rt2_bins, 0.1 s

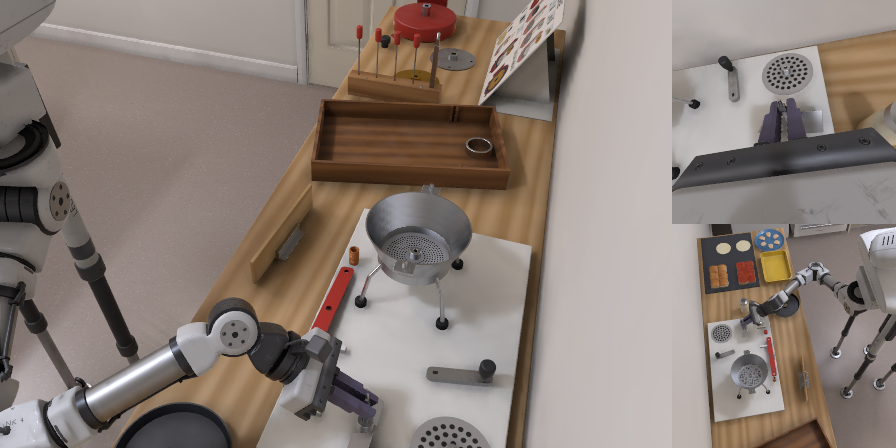R 818 -71 916, 82 9 -57, 11 -99 1, 9. Base. Camera 914 -488 1671, -24 69 -69, 94 33 0

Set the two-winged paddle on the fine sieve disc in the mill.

0 129 129 137 128 128 128 255 128 128 128
